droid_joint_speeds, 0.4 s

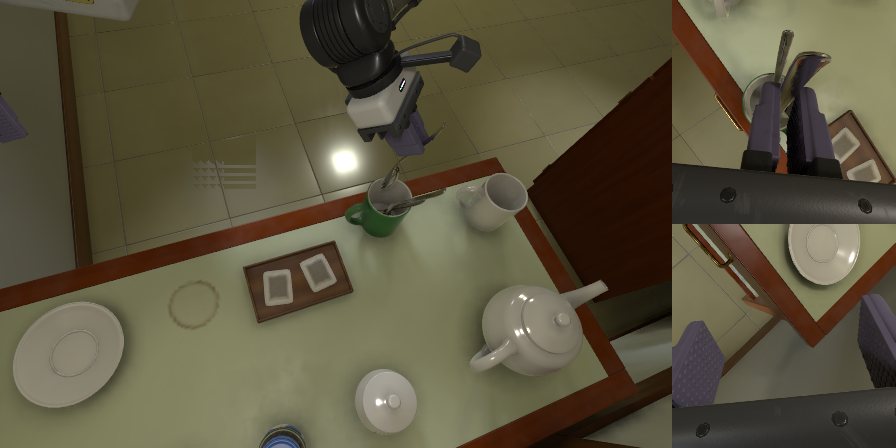R joints 146 -4 -130 118 -99 21 41, 420 107 245, 44 39 -81, 90 -10 44, 94. L joints 107 104 -93 126 -127 103 -96, 322 621 243, 20 62 -76, 95 -31 -1, 10. Torso joints 240. Base. Camera 641 508 635, -42 6 -90, -9 99 10

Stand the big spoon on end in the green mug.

[0.00, 0.00, 0.00, 0.00, 0.00, 0.00, 0.00, 0.00, -0.17, 0.04, -0.18, 0.00, -0.12, -0.27, 0.17, 1.00, 0.000, 0.000, 0.000, 0.000]
